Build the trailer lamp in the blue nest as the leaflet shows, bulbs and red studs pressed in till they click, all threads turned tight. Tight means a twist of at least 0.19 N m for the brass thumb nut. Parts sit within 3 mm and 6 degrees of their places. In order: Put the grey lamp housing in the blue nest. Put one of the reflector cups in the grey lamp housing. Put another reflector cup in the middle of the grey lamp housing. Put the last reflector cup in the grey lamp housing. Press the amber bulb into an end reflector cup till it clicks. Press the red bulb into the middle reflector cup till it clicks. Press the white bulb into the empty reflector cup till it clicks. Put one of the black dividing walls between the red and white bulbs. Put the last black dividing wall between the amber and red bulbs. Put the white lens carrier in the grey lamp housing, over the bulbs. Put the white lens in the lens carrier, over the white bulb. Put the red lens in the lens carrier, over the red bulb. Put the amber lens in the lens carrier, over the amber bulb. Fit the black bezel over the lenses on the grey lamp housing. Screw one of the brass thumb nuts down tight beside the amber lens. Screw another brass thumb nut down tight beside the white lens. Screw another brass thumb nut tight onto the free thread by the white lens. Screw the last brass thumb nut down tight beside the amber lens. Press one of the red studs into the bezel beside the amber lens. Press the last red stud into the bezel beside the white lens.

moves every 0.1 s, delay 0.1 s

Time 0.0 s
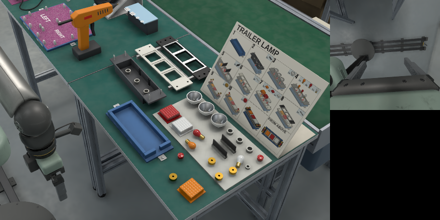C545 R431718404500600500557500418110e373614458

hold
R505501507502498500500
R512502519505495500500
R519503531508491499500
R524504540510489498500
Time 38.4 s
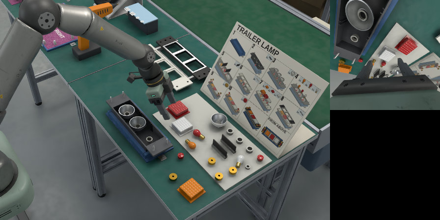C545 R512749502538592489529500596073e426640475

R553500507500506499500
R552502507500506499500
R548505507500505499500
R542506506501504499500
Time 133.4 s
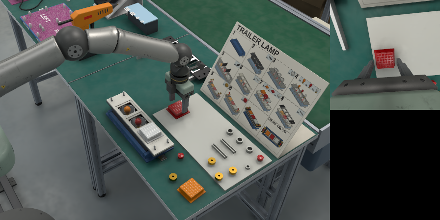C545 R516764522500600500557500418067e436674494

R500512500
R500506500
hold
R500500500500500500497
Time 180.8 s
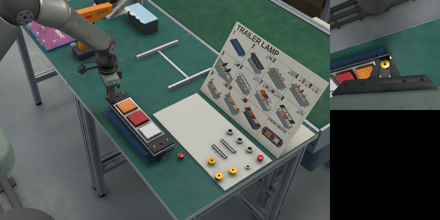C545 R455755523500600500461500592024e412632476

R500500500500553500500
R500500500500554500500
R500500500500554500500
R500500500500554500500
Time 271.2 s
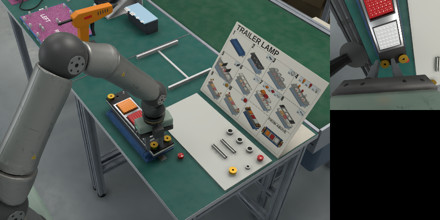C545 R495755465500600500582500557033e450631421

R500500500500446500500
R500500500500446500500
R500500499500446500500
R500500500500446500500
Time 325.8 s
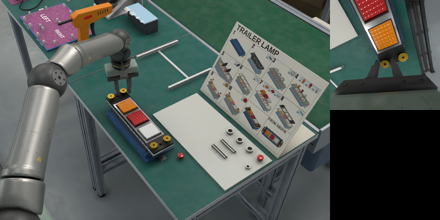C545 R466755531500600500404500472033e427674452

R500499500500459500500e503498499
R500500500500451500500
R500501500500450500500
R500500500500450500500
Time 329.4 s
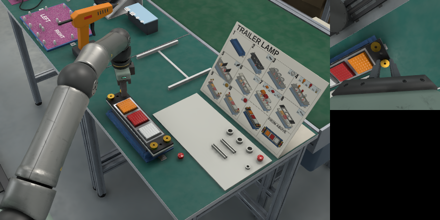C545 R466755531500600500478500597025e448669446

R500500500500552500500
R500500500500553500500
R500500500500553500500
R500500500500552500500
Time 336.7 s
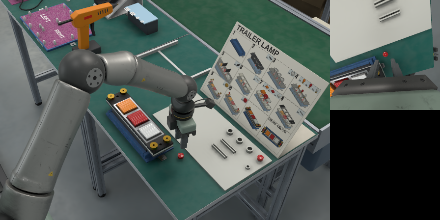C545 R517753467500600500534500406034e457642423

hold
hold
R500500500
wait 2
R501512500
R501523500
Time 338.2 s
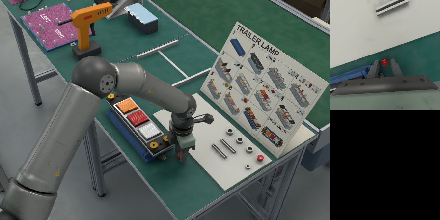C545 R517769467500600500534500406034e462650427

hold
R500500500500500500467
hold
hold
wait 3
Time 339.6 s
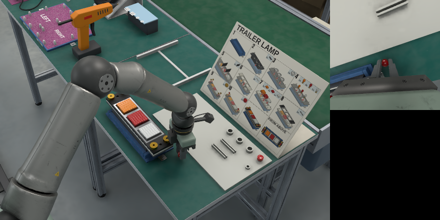C545 R517764467500600500534500406019e461648426

R499472501
R493468508
R485465516500498500500
R476470524500497500500
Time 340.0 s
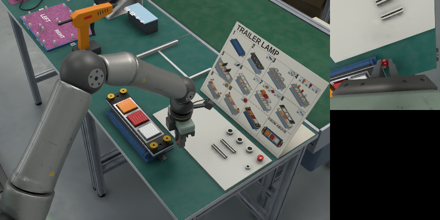C545 R515752469500600500535500406019e457643423

R470478530500496500500
R467485534500496500500e479500510
R466489535500496500500
R466493536500496500500
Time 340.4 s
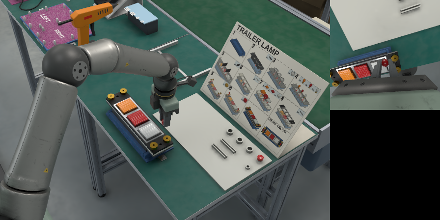C545 R500742485500600500541500409019e446640426

R466495536500496500500
R465497536500495500500
R465498536500495500500
R465499536500496500500
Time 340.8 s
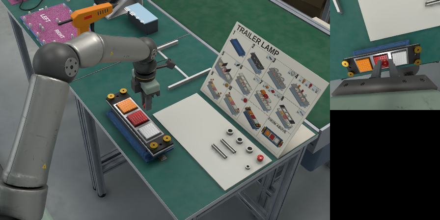C545 R486741500500600500547499412019e441643431

R465501536500496501500
R465503536501496501500
R466505535501496500500
R469507532500496500500
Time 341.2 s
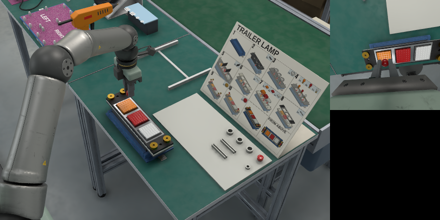C545 R469742518500600500553500415019e435653440

R474509528500496500500
R482510519
R490508509501499500500
R497505503
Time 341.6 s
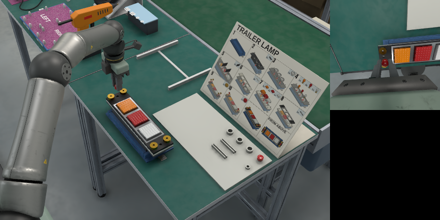C545 R461745526500600500556500417019e433660445

hold
hold
hold
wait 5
R500510501500500499500
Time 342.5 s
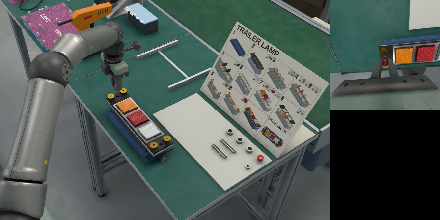C545 R461746527500600500556500417019e432660445

R500519501501500498500
R500519501501500498500
R500513500
R500510500
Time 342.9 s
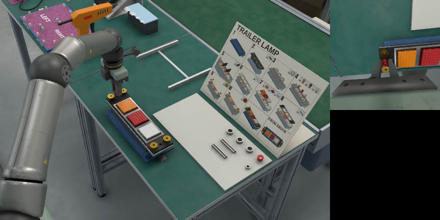C545 R461753527502600501556500417019e432663446

R499508500
R500504500
hold
hold
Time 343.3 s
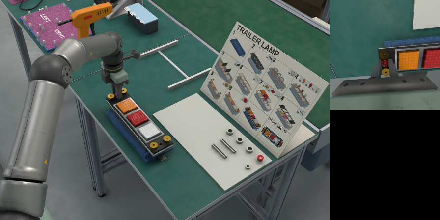C545 R461755527502600501556500417019e432664447

R500504500
R500509500
R500512500
R500515500
hold
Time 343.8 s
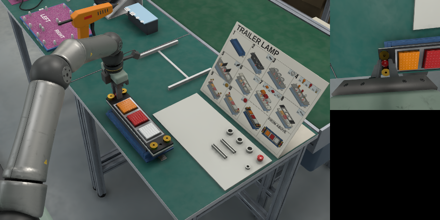C545 R461756527502600502556500417019e432664447

R500513500
R500507500
R500501500
R500497500
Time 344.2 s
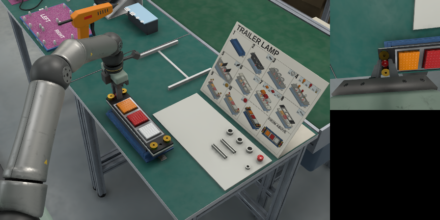C545 R461756527502600501556500417019e432664447

R500494500
R500493500
hold
R500497500500500499500
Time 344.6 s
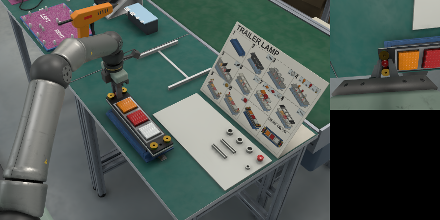C545 R461755527502600502556500417019e432663446

hold
hold
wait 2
R499502501
R499504501499500500510
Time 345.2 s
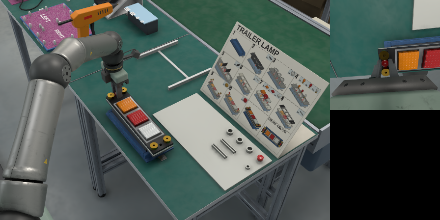C545 R461755527502600502556500417019e432663446

R500503500e496503502
hold
hold
hold
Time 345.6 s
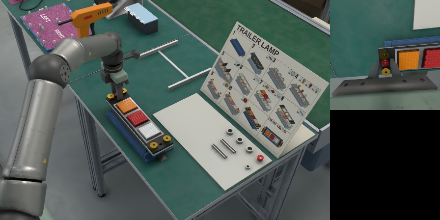C545 R460755527502600501556500417029e431664447

R500501500
hold
hold
hold
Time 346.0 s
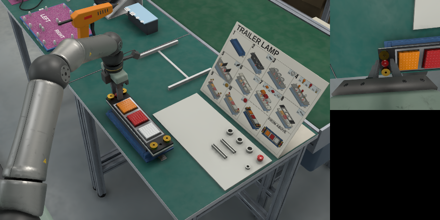C545 R461756527502600501556500417029e431664447

R500489500
R503479499
R517480491501500499500
R534487483502500498500
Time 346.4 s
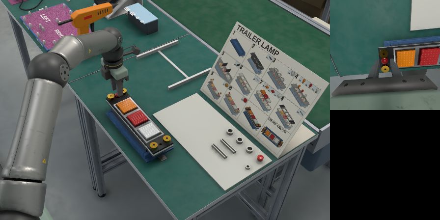C545 R462750527503600502556500417029e431662446

R543492478502500498500
R544496476501500498505
R545498476501499497500
R546499477502499497500
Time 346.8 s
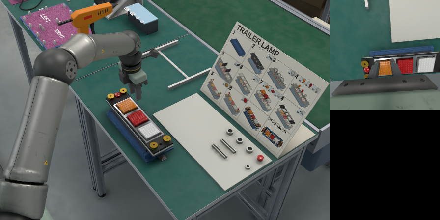C545 R481747516506600504556500417034e437654441

R546500477502500498500
R545501476501500498500
R545501476501500497500
R545501477502500497500
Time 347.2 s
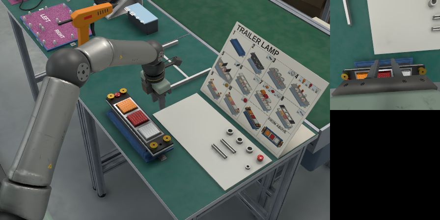C545 R501747505510599507557500418034e446651436

R546502476502500498500
R546501477502500498500
R545502477501500497500
R545502477501500497500
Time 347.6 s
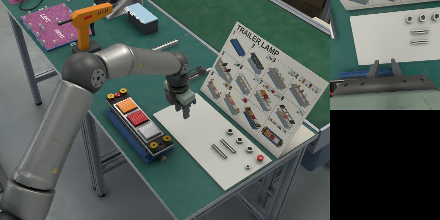C545 R524748493514599510557500418034e459650430

R546503476502500498500
R546503476502500498500
R545504477502500497500e522509492
R545504477502500497500
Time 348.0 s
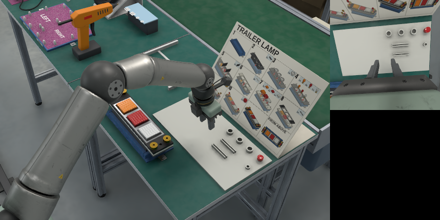C545 R542749484517598512557500418034e467652426

R545504476501500498500
R546504476501500498500
R545506477502500497500
R544507477502500497500
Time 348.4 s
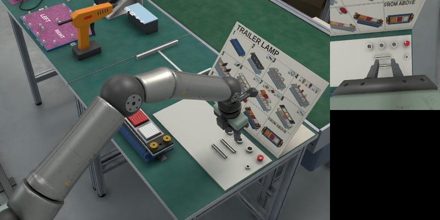C545 R562751473520597514557500418034e478658421

R541508479502500498500
R536509482502500498500
R525508487
R514507493
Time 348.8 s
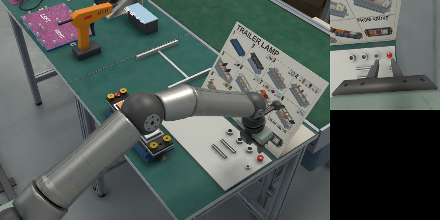C545 R580755463523596516557500418034e491667414

R505504498500500499500
R501501499
hold
hold
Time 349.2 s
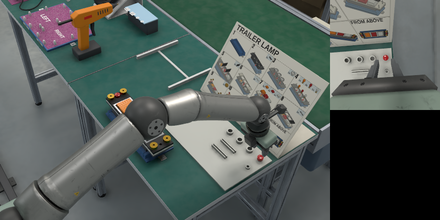C545 R581756462524596516557500418034e491669414

hold
R500500500
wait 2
R503510501
R505519502
R506521502
R504517503
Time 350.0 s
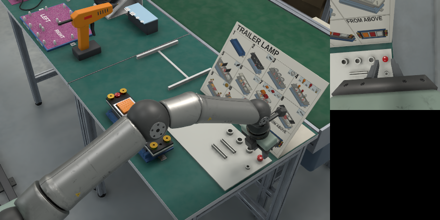C545 R582761463524596516557500418034e493672414

R503514503
R502511502
R502505501
hold
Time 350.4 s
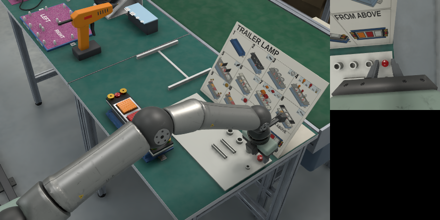C545 R584767464524596516557500418034e495679415

hold
R500500500500500500466
R500500500
hold
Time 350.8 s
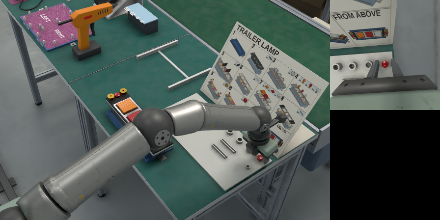C545 R584767464524596516557500418020e495679415

hold
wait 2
R500489500
R498478500
R486472501
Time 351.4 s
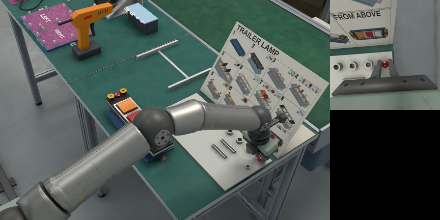C545 R584764464524596517557500418020e494676415

R473472502
R462475502
R456481502
R453485502
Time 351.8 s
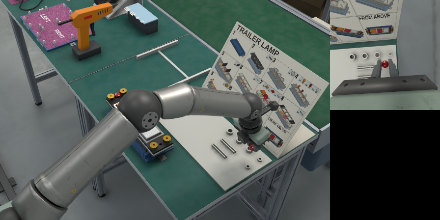C545 R571753465524596517557500418020e483657415

R452487502
R452489502
R452490503
R452491503e466476501
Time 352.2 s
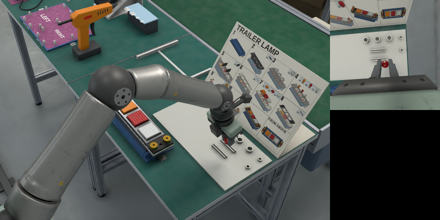C545 R549747466524596517557500418020e468642415

R452492502
R451494502
R451495502500501500500
R451496503
